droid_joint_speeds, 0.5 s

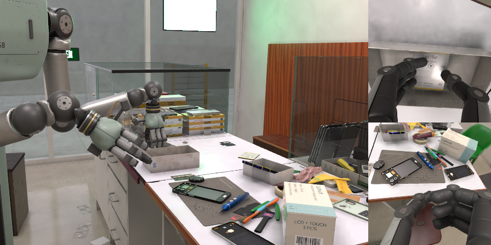R joints 4 6 -10 114 -37 -57 101, 599 -57 149, 72 40 -57, 60 -77 22, 0, tips 0 0 145, 23 11 108, 0 11 108, -23 11 108. L joints -2 -3 38 115 -2 -112 -69, 357 450 23, 0 -1 -100, -84 54 0, 43, tips 0 29 144, 23 -13 143, 0 -31 147, -23 -31 148. Torso joints 747. Camera 1013 -813 417, -37 91 -20, 92 38 1

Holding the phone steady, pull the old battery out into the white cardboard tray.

[0.00, 0.00, 0.00, 0.00, 0.00, 0.00, 0.00, 1.00, 0.000, 0.000, 0.000, 0.000, 0.000, 0.000, 0.000, 0.000, 0.000, 0.000, 0.000, 0.000, 0.01, -0.01, 0.01, 0.01, 0.00, -0.01, -0.01, 0.57, 0.000, 0.048, 0.014, 0.000, -0.031, 0.005, 0.000, -0.032, 0.004, 0.000, -0.033, 0.006, 0.000]
